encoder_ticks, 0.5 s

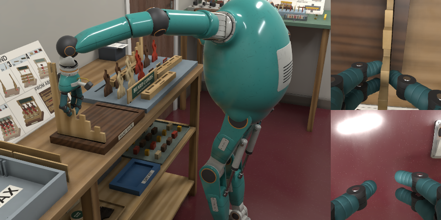R joints -3 60 -73 91 7 -32 -15, 12 -390 490, 0 -2 -100, 0 100 -2, 21, tips 0 -20 146, 12 18 146, -12 18 146. L joints 89 104 -123 43 -40 74 45, 270 788 987, 12 -3 -99, -17 98 -6, 3, tips 0 10 145, 12 -11 146, -12 -10 146. Torso joints 485. Base. Camera -686 1664 1586, 49 -76 -43, -84 -54 -1
2013,2727,1212,3081,2124,1690,1878,21,0,-20,146,12,18,146,-12,18,146,3064,3228,652,2535,1597,2891,2562,3,0,10,145,12,-11,146,-12,-10,146,485,0,0,2048

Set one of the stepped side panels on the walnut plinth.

2013,2727,1212,3080,2124,1690,1878,21,0,-20,146,12,18,146,-12,18,146,3046,3216,650,2516,1619,2892,2549,0,0,-12,134,12,8,137,-12,8,138,485,0,0,2048
